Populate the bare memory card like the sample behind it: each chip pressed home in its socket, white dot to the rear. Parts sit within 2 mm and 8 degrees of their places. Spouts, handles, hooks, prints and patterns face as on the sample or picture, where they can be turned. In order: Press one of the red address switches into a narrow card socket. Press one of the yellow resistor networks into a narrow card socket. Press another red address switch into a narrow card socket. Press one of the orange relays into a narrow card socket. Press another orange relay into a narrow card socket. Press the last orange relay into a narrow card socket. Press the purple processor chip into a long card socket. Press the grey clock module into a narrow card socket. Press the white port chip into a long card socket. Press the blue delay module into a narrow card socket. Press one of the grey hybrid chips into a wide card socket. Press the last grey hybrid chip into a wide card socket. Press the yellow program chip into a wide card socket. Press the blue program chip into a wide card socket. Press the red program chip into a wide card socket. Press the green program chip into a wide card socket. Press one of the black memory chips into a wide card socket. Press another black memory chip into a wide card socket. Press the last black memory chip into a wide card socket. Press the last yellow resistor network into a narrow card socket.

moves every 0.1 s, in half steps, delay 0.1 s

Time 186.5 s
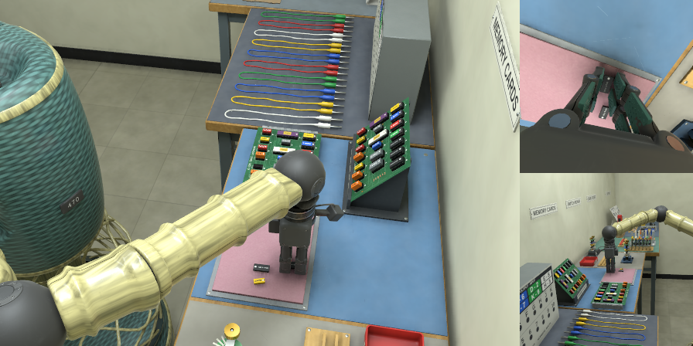C544 R516720415500600500489500401020e427649335

hold
hold
hold
R500496500
R500484500
R501470506
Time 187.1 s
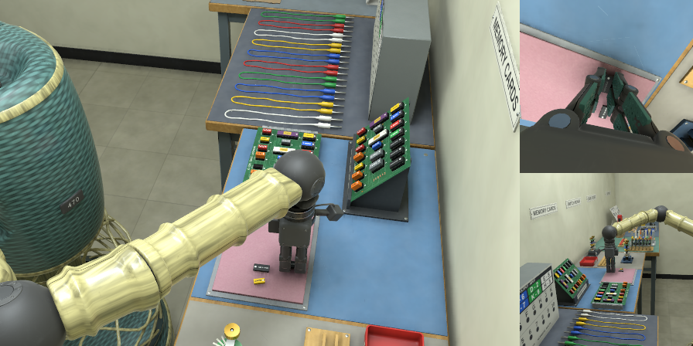C544 R516719415500600500489500401015e426649335

R505456532
R508450566e529480539
R514464599500502500500e546480560
R516484619e558482577
R516496628500502500500e562488585
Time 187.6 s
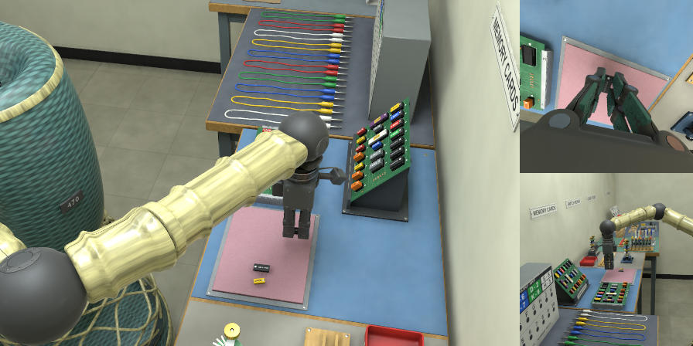C544 R518709431500600500488500401015e432644343

R515500626500504500500e558492586
R513500616e551494583
R512500604502504498500e543498576
R511506586
R508514566502502500500
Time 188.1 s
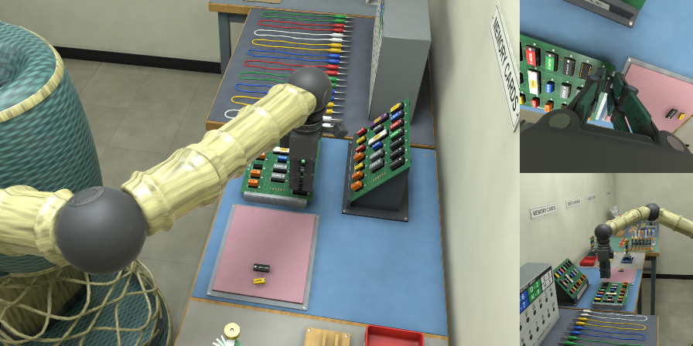C544 R522709465500600500485500401015e449642370

R505520540500502500500
R502520520
R500514508502502500500
R500508502
hold
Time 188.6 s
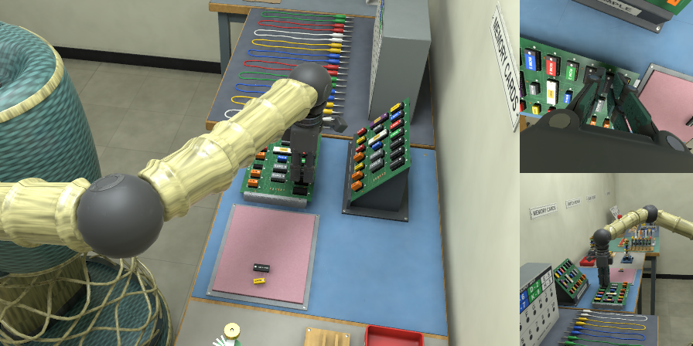C544 R523714471500600500483500401015e452643375

hold
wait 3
R498504500
R498510500
R500514500
R500518500
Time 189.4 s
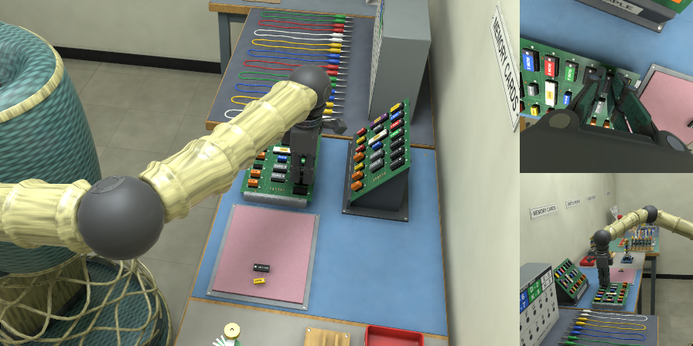C544 R523715471500600500483500401015e452644375

R500528500
R500542500
R500544500
R500540500
R500518500
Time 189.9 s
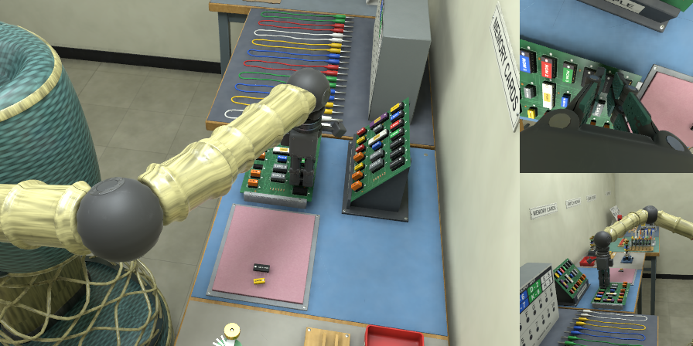C544 R523716471501600501483501401015e452645374

R500496500
R500492500
hold
hold
R500492500500500500510
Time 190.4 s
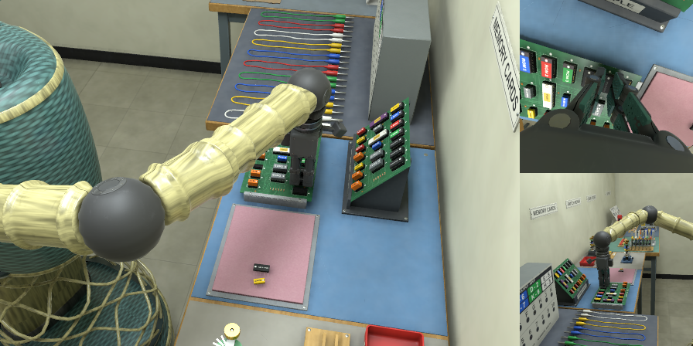C544 R523716471500600500483500401015e452644374

R500492500500500500505
hold
hold
hold
hold
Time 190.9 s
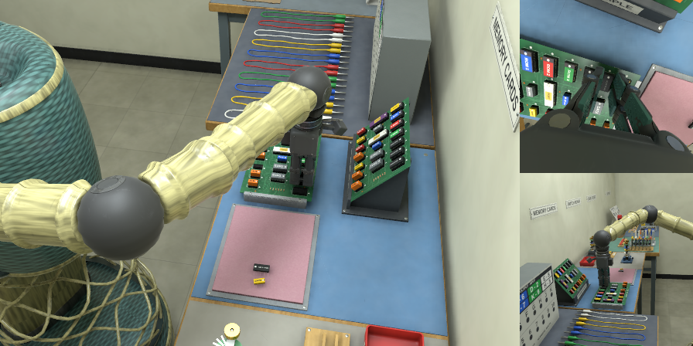C544 R523715471500600500483500401020e452644374

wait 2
R500494500
R500482500
R492474483
R482476453
R471484422
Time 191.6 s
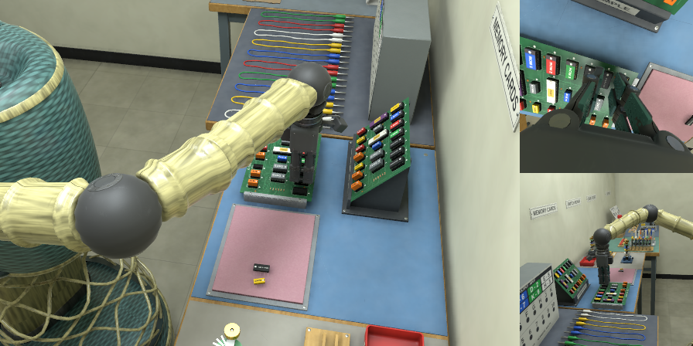C544 R522711468500600500483500401020e449641370

R463492404
R459496396e445502410
R458498394498498500500e441506410
R458502394
R459502396500498502500
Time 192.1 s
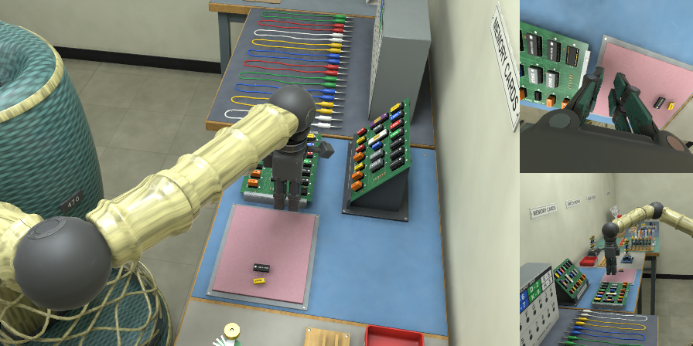C544 R512710444501600500484500401020e437641351

R462500402
R466502409
R472508426498498500500
R477518444e465518461
R486524462
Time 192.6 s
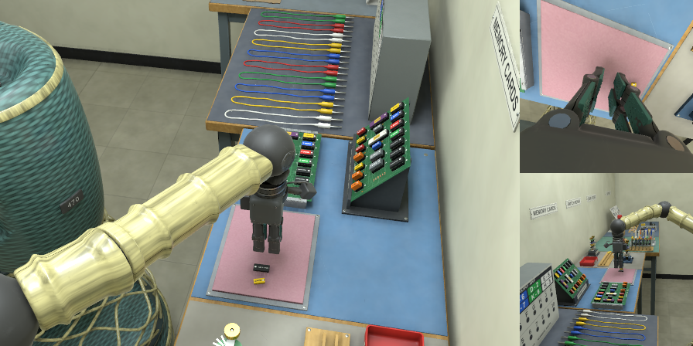C544 R502711417501600500486500401020e418644329

R491526479
R496518493498498502500
R500510498
R500504500500500500500
hold
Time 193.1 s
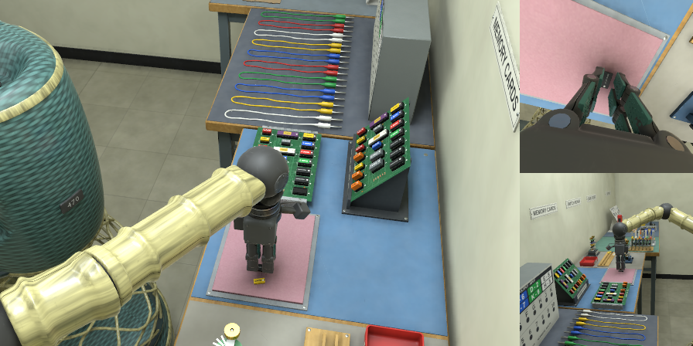C544 R500716413500600500487500401020e416646327

hold
hold
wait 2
R500508502
R500518502
R500518502
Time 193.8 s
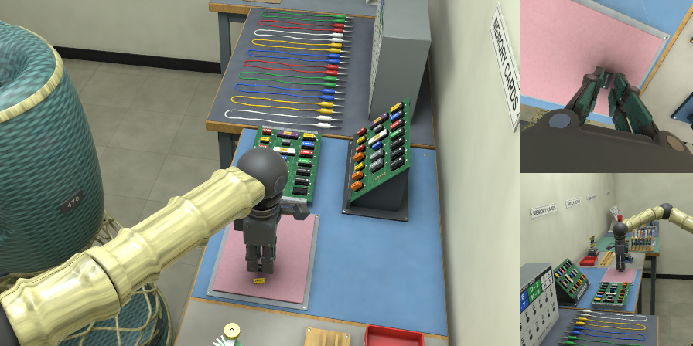C544 R500717413500600500486500401020e417647327

R500512502
R500506500
R500502500500500500480
hold
hold
